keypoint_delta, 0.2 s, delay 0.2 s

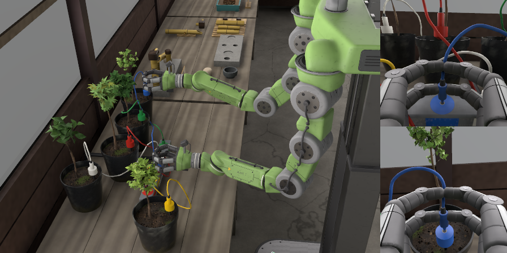R -245 939 1755, -99 1 15, 15 3 99, 0, tips 19 -5 132, 18 7 132, -18 11 129, -18 -12 129. L -183 1058 1367, -99 -3 17, 17 1 99, 0, tips 18 6 131, 18 -6 133, -18 -12 129, -18 10 129. Base. Camera 1969, -2 56 83, 100 4 0

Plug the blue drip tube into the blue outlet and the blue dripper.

R500511499500502500500502500t500526473i500462457m500465467r500536467 L501512500500500504498500495t501472473i500540453m500537465r500463464 B500500500
